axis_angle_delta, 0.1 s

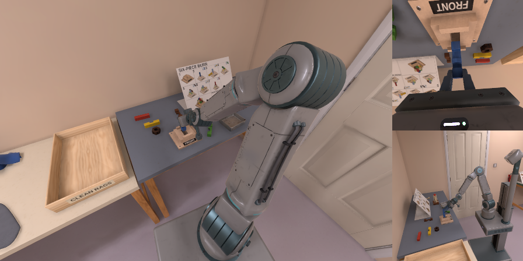R 563 -45 135, 79 12 -61, -15 99 0, 23. Base. Camera -1 118 635, 65 -27 -71, -39 -92 0

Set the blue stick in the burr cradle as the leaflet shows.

position: 0.0 0.1 -0.7; rotation: -0.63 0.72 -0.28 0.4; gripper: 0.1
